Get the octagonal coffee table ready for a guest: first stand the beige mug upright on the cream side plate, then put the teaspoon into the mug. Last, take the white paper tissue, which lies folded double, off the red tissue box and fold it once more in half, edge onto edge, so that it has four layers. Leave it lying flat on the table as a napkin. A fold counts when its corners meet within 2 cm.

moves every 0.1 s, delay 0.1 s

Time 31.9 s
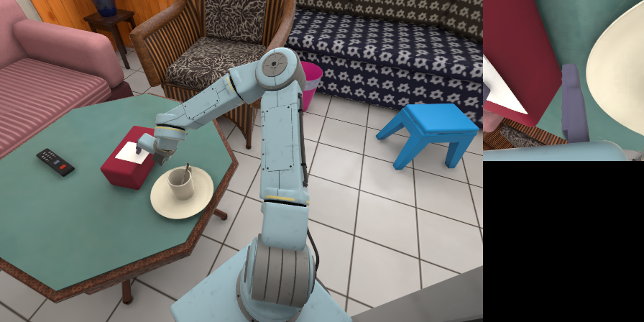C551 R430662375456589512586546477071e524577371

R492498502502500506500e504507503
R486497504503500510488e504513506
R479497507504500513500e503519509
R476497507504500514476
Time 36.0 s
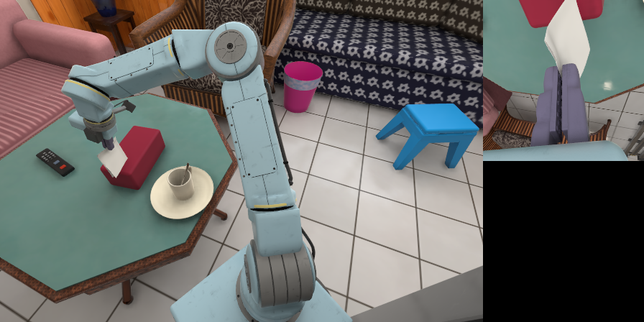C551 R405628355479598506594522476002e493559355

R483524453498500492500
R484529456497500493500
R485534459497500492500
R486536464498500493500
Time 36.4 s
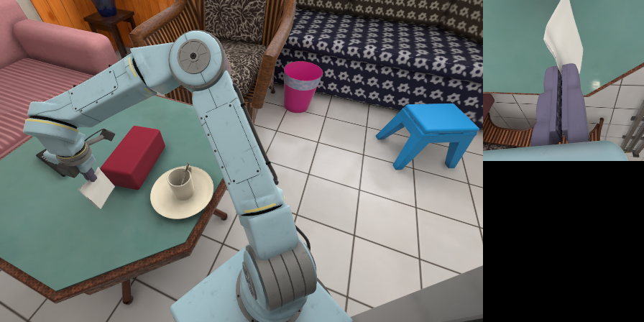C551 R398639335491600503596510475002e476564350

R485536470498500494500e464523495
R483532478499500496500e467525496
R478525491500500501500
R474517503502500507500
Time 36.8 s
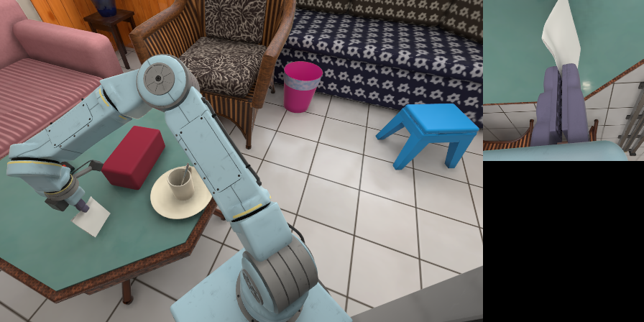C551 R392653324499600501597502475002e464572348

R474512508504500512500
R477509507505500516500
R480506506505500518500
R483505505505500519500e506502506
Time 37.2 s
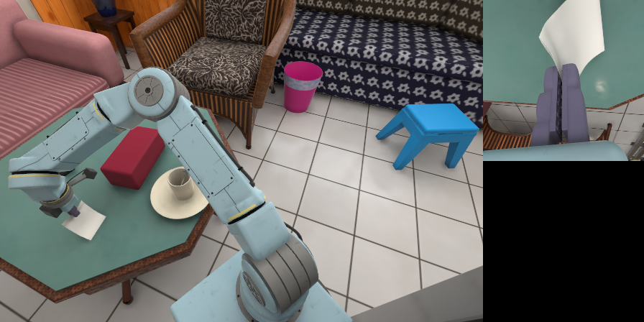C551 R380659326479598506594522475002e460576349

R485504505505500519500
R487504505505500519500
R489504504505500519500
R492505503505500519500
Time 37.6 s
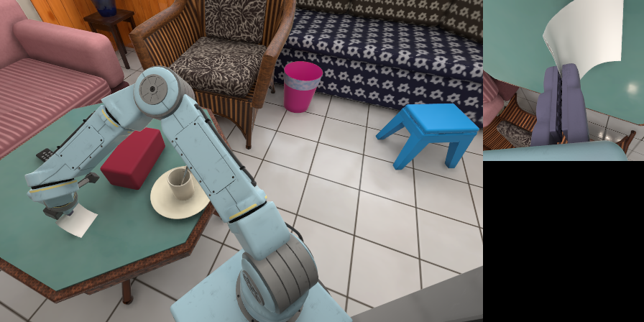C551 R374661328453587513585549478002e462577351

R499506500505500517500
R505508499504501515500
R508510498503501513500
R510513497503500510500
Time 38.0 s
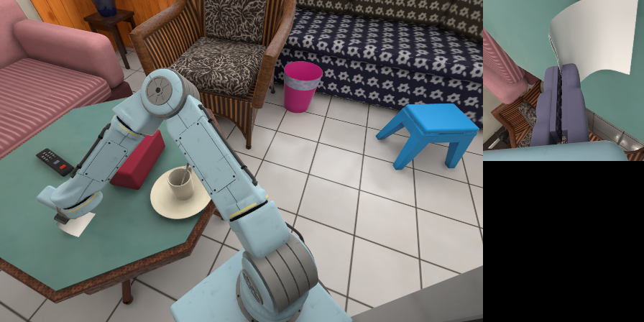C551 R374665328434573518570569481002e465583356

R511514497502500507500
R511517497501500504500
R510517497
R508516498500500499500e503522511
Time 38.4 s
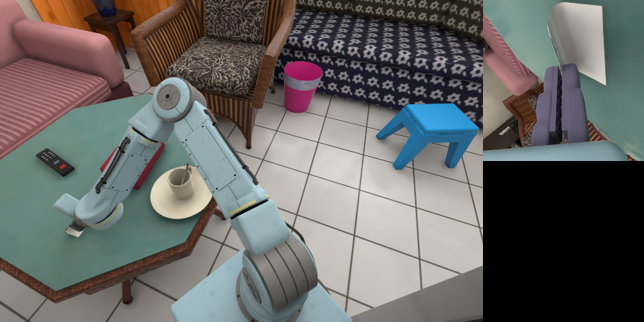C551 R379671326427566519564575483002e465590360

R505511499e507529515
Re506519510
R501500500
hold
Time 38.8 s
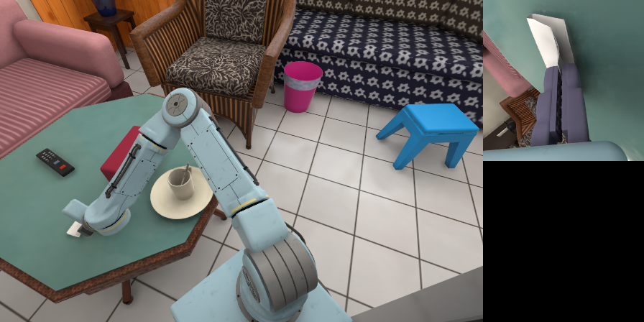C551 R381675326428567519564574483002e467598364

R500500500
hold
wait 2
R500500500500500500514
hold
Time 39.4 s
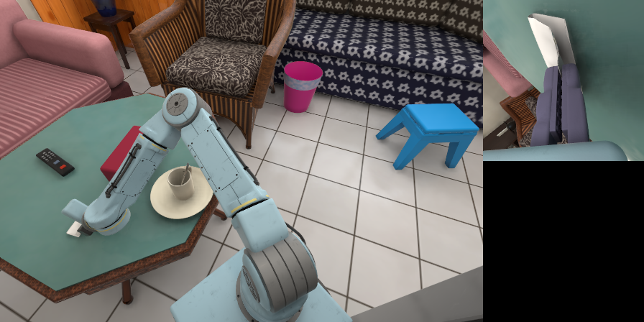C551 R381675326428567519565574483002e467598364

hold
hold
R500500500500500500505
R504500499
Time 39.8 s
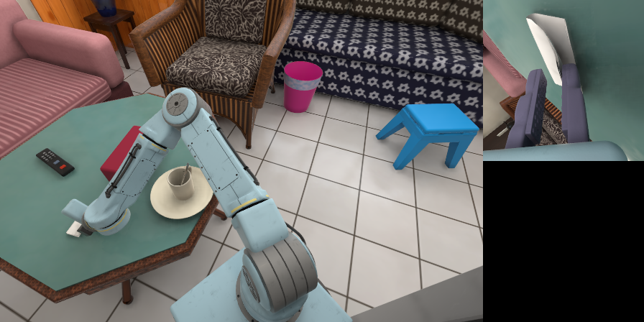C551 R381675326428567519565574483018e467598364

R509499498500500498507
R512494499499500494500
R513488501497500490507
R512482504496500488500e510468493
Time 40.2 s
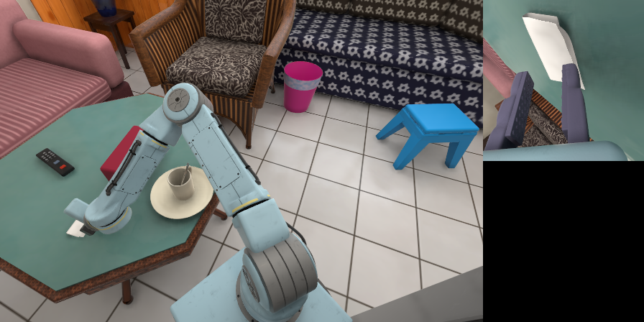C551 R386672326434573518571568481034e470591363

R508479507496500486500e511469493
R506478508496500485504e509471491
R505479507496500486500
R504482505497500489500
